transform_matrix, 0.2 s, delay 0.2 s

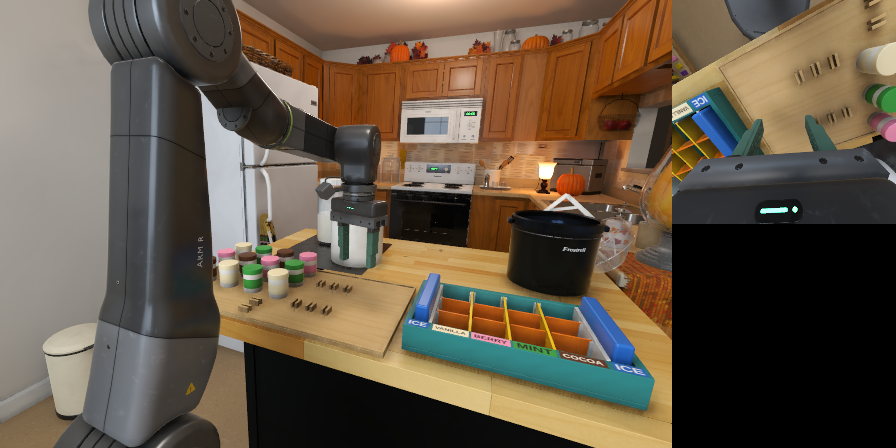R 470 163 125, 1 0 -100, -20 98 0, 60. Base. Camera 66 -331 337, 56 80 -22, 82 -57 2
matrix: -0.979 -0.203 0.005 0.470 -0.203 0.979 -0.003 0.163 -0.004 -0.004 -1.000 0.125; gripper: 0.060
base: 0.000 0.000 0.000

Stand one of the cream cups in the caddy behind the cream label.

matrix: -0.999 0.043 -0.002 0.414 0.043 0.999 0.005 0.248 0.002 0.005 -1.000 0.125
